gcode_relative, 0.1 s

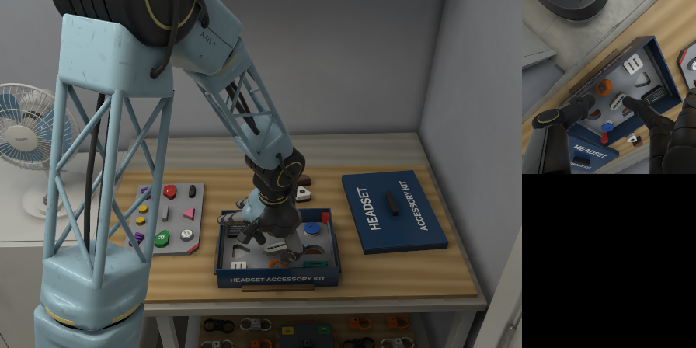R 453 -322 120, 18 -2 -98, 81 57 14, 47, tips 0 -36 176, 30 125 157, 0 34 178, -30 125 157. Base. Camera -302 -151 943, 77 -15 -63, -22 -98 -3

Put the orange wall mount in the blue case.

G91 G1 X0.3 Y-2.1 Z-2.1 A1.3 B0.3 C8.1 S46.4
